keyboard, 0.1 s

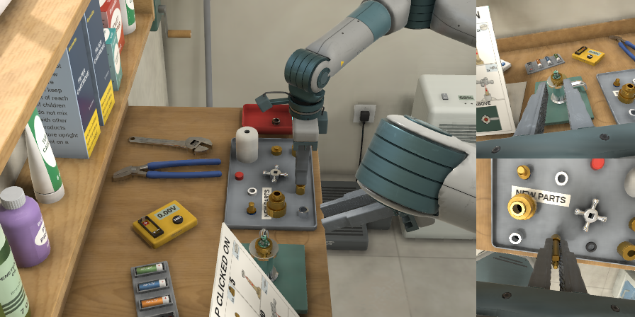R 125 884 1043, 0 100 0, 4 0 100, 11. L 149 765 795, -91 42 4, 4 0 100, 26. Base. Camera 1775, -1 62 78, 100 1 0

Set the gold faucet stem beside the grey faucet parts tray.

R> z15
